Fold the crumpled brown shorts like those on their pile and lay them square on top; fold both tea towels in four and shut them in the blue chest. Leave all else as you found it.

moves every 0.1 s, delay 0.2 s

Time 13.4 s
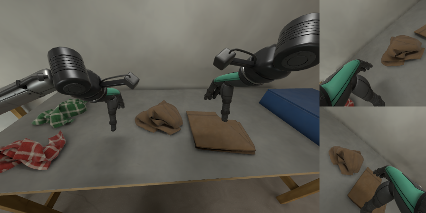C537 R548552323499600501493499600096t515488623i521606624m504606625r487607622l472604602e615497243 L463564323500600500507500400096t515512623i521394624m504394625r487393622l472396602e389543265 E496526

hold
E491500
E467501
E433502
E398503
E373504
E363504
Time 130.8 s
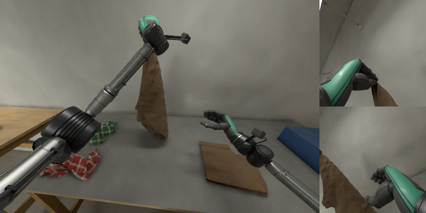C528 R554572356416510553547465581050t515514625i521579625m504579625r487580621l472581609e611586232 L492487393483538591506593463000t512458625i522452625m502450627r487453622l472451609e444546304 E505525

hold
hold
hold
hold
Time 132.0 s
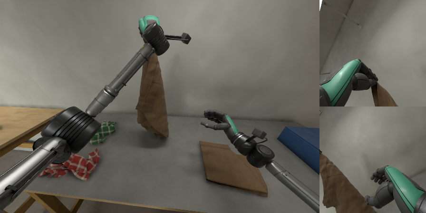C528 R555572355416510553547465581050t515514625i521579625m504579625r487580621l472581609e612586231 L493488392483538591506593463000t512458625i522452625m502450627r487453622l472451609e444546304 E505525

R510501490 L519505480500496500500
R509501490 L521505483500496500500
R509502489 L523505486500496500500e517496499
R509502488499501500500 L525505490500496500500e518495498
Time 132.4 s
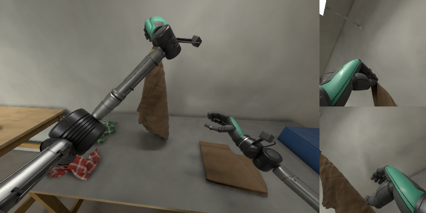C528 R559573352416510553547465581050t515514625i521579625m504579625r487580621l472581609e612587227 L500490385479537590508593463000t512458625i522452625m502450627r487453622l472451609e449547304 E505525

R509502487497504502500 L526504494e519494498
R509502486494506504500 L527503496500500500500e519494498
R508503486493508505500 L526502499500502500500e514491498
R506502486493508505500 L526501500e512485498
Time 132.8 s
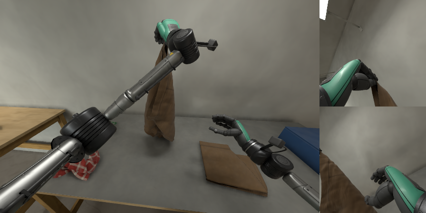C528 R563574347418510556552470580050t515514625i521579625m504579625r487580621l472581609e614584220 L510492382476537589509593464000t512458625i522452625m502450627r487453622l472451609e457545303 E505525

R505503486494508505500e510481487 L526501503e512481498
R504503486494507505500 L525501504500501500500e515481497
R504502489495506504500 L521500505500502500500e512485497
R503502492497504503500 L515500504e507490497
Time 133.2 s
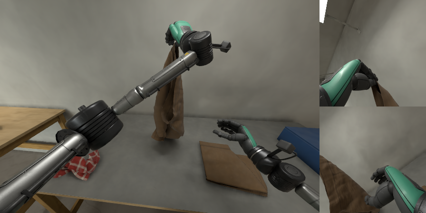C528 R566575342424510565562481576050t515514625i521579625m504579625r487580621l472581609e619576214 L521493383477537590508593464000t512458625i522452625m502450627r487453622l472451609e463538302 E505525

L507499502e503495498
L502499500e501498499
R499499500500500500500 Le500499500
hold
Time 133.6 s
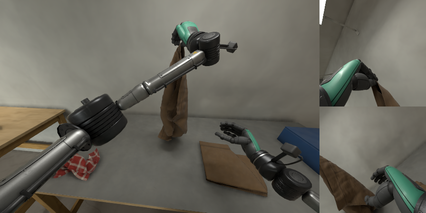C528 R567576340426510567565485574050t515514625i521579625m504579625r487580621l472581609e619574212 L525493384478537590507593463000t512458625i522452625m502450627r487453622l472451609e465535302 E505525

hold
R500500499
hold
hold
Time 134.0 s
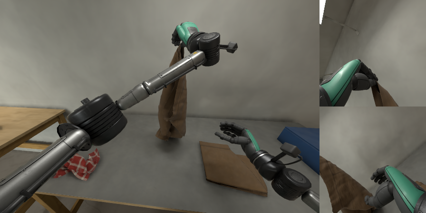C528 R567576340427510567566485574050t515514625i521579625m504579625r487580621l472581609e619574212 L525494384478537590508593463000t512458625i522452625m502450627r487453622l472451609e465535302 E505525

hold
hold
hold
hold
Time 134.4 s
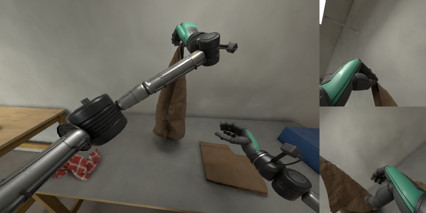C528 R567576340427510567566485574050t515514625i521579625m504579625r487580621l472581609e619574212 L525494384478537590508593463000t512458625i522452625m502450627r487453622l472451609e465535302 E505525

hold
hold
hold
hold
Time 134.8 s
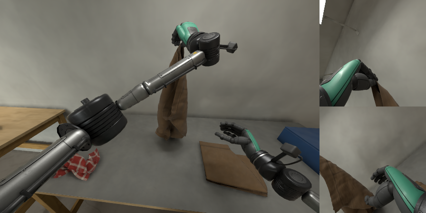C528 R567576340427510567566485574050t515514625i521579625m504579625r487580621l472581609e619574212 L525494384478537590508593463000t512458625i522452625m502450627r487453622l472451609e465535302 E505525

hold
hold
hold
hold
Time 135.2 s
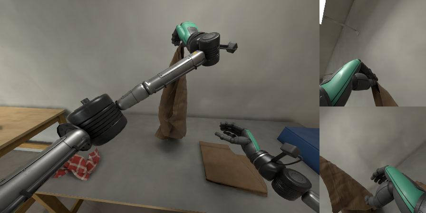C528 R567576340427510567566485574050t515514625i521579625m504579625r487580621l472581609e619574212 L525494384478537590508593463000t512458625i522452625m502450627r487453622l472451609e465535302 E505525

hold
hold
hold
hold
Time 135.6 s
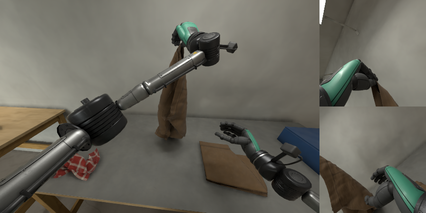C528 R567576340427510567566485574050t515514625i521579625m504579625r487580621l472581609e619574212 L525494384478537590508593463000t512458625i522452625m502450627r487453622l472451609e465535302 E505525

hold
hold
hold
hold
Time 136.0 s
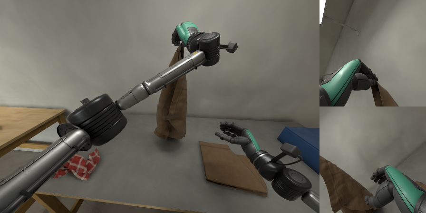C528 R567576340427510567566485574050t515514625i521579625m504579625r487580621l472581609e619574212 L525494384478537590508593463000t512458625i522452625m502450627r487453622l472451609e465535302 E505525

hold
hold
hold
hold
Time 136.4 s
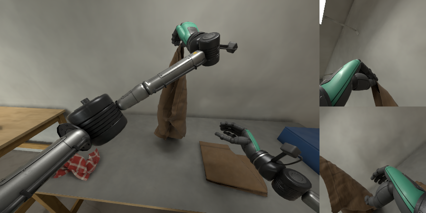C528 R567576340427510567566485574050t515514625i521579625m504579625r487580621l472581609e619574212 L525494384478537590508593463000t512458625i522452625m502450627r487453622l472451609e465535302 E505525

hold
hold
hold
hold
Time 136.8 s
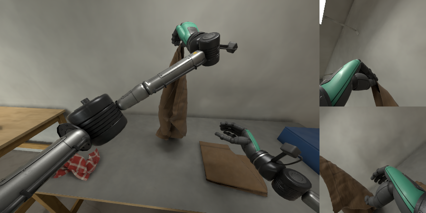C528 R567576340427510567566485574050t515514625i521579625m504579625r487580621l472581609e619574212 L525494384478537590508593463000t512458625i522452625m502450627r487453622l472451609e465535302 E505525

hold
hold
hold
hold
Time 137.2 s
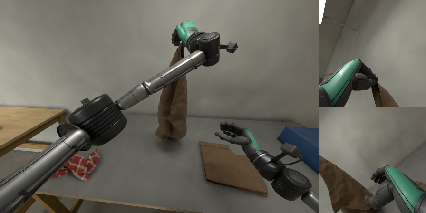C528 R567576340427510567566485574050t515514625i521579625m504579625r487580621l472581609e619574212 L525494384478537590508593463000t512458625i522452625m502450627r487453622l472451609e465535302 E505525

hold
hold
hold
hold
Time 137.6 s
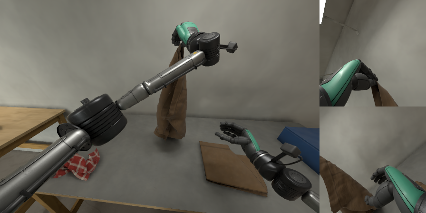C528 R567576340427510567566485574050t515514625i521579625m504579625r487580621l472581609e619574212 L525494384478537590508593463000t512458625i522452625m502450627r487453622l472451609e465535302 E505525

hold
hold
hold
hold
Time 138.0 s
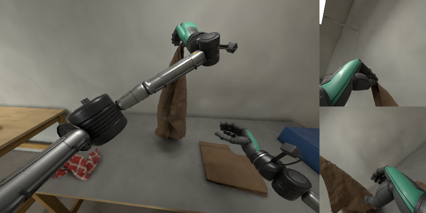C528 R567576340427510567566485574050t515514625i521579625m504579625r487580621l472581609e619574212 L525494384478537590508593463000t512458625i522452625m502450627r487453622l472451609e465535302 E505525

hold
hold
hold
hold
